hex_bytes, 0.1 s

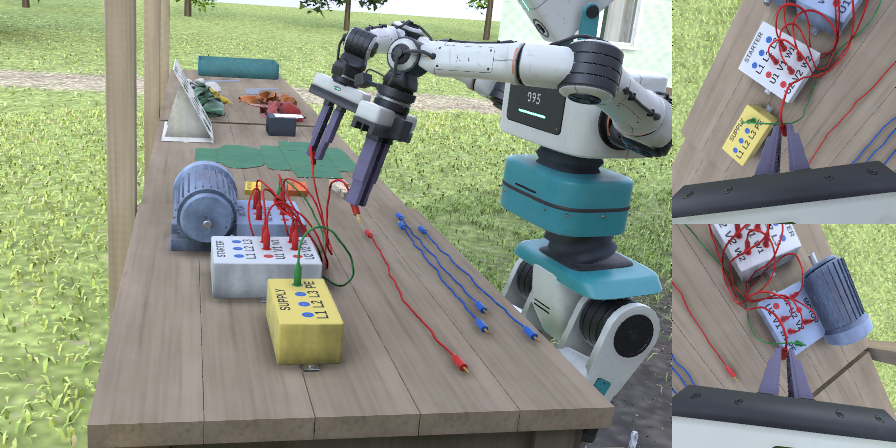R -21 347 1710, -32 95 -5, -84 -26 47, 12. L 62 344 1318, -27 96 -6, 59 22 78, 12. Base. Camera 1369, 2 29 96, 100 -7 0

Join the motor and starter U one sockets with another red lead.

8EE7EB81480A8EB90FFF091379F82D7F68F772CFFF800800800
